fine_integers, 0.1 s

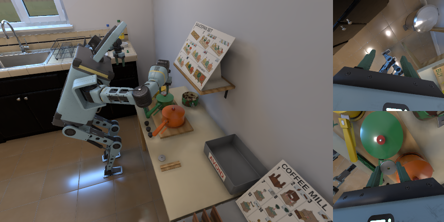R 543 -219 939, -1 -1 -100, 86 -50 0, 43. L 300 424 935, -1 1 -100, 66 -75 -1, 70. Base. Camera 230 -1246 1602, 24 75 -62, 95 -31 -1
54322,-21854,93906,27222,15625,-198,4257,29951,42437,93485,-29301,-11092,130,7027,0,0,0

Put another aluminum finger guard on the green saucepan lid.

55593,-18380,92506,27208,15638,-79,3259,29960,42431,93497,-29308,-11093,129,7027,-4,-1,0
